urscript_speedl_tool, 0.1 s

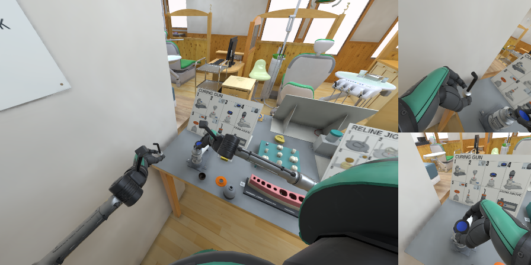R 8 439 433, -59 77 26, 39 -1 92, 23, tips 16 19 124, 14 69 125, 6 45 64, -10 43 57, -22 42 51. L -163 432 359, 50 57 65, 79 1 -62, 9, tips 15 -31 124, 15 -65 125, 7 -45 65, -10 -42 58, -22 -41 53. Base. Head -20 40. Camera 611, 0 65 76, 100 0 0

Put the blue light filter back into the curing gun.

speedl(in_tool([-0.003, -0.001, 0.053, 0.02, -0.01, -0.02]), a=5) # right
rq_move(233) # right
set_thumb([0.000, 0.000, 0.000]) # right
set_index([0.000, 0.000, 0.000]) # right
set_middle([0.000, 0.000, 0.000]) # right
set_ring([0.001, -0.002, 0.012]) # right
set_little([0.007, -0.001, 0.014]) # right
speedl(in_tool([0.000, 0.000, 0.000, 0.00, 0.00, 0.00]), a=5) # left
rq_move(255) # left
set_thumb([0.000, 0.000, 0.000]) # left
set_index([0.000, 0.000, 0.000]) # left
set_middle([0.000, 0.000, 0.000]) # left
set_ring([0.000, 0.000, 0.000]) # left
set_little([0.000, 0.000, 0.000]) # left
set_base([0.000, 0.000, 0.00])
set_head([0.00, 0.00])
